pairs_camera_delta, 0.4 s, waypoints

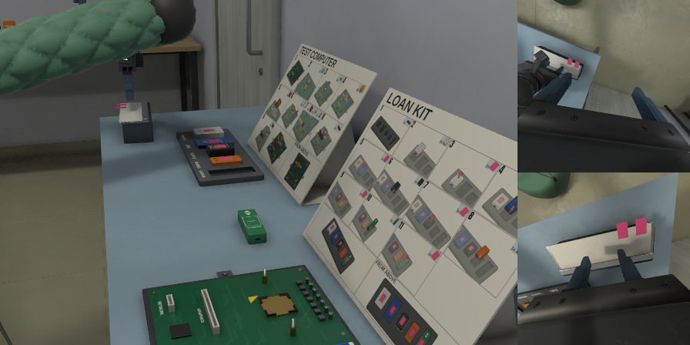R -370 -226 1560, 0 93 35, -22 -35 91, 49. L -530 -510 1608, 0 93 36, -41 -33 85, 110. Camera 466, 0 -93 -36

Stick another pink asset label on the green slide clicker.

R: position x=-34 y=-17 z=+31 rotation rx=+0.4 ry=+0.4 rz=+0.2 | L: position x=+0 y=+0 z=+0
